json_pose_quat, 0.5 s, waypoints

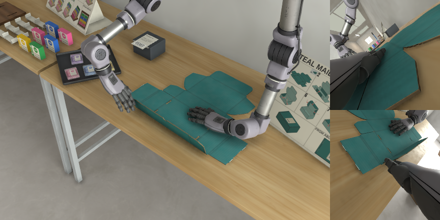R 315 -317 875, 12 -33 -94, -30 89 -35, 30, tips 56 104 74, 30 143 97, 5 154 102, -20 145 98, -44 122 85. L 101 32 768, 1 -41 -91, 2 91 -41, 30, tips 56 -104 75, 30 -143 97, 5 -154 102, -20 -145 98, -44 -122 86. Base. Camera 1069 679 1915, -55 -50 -67, -68 73 0
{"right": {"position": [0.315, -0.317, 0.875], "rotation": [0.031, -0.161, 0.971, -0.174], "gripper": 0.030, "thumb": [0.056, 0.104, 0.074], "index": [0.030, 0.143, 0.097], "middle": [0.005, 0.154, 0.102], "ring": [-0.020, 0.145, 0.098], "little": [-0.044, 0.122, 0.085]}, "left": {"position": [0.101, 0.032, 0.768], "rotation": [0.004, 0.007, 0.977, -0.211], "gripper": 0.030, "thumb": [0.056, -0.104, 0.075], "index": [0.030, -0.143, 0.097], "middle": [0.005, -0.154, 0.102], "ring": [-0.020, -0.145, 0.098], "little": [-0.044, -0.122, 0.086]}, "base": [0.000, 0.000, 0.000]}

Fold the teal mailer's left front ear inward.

{"right": {"position": [0.224, -0.292, 0.875], "rotation": [0.016, -0.073, 0.982, -0.173], "gripper": 0.029, "thumb": [0.057, 0.104, 0.074], "ring": [-0.020, 0.144, 0.098], "little": [-0.044, 0.121, 0.086]}, "left": {"position": [0.099, 0.036, 0.756], "rotation": [-0.004, 0.007, 0.985, -0.172], "gripper": 0.015, "index": [0.028, -0.128, 0.111], "middle": [0.005, -0.141, 0.114], "ring": [-0.019, -0.138, 0.105], "little": [-0.044, -0.121, 0.085]}}
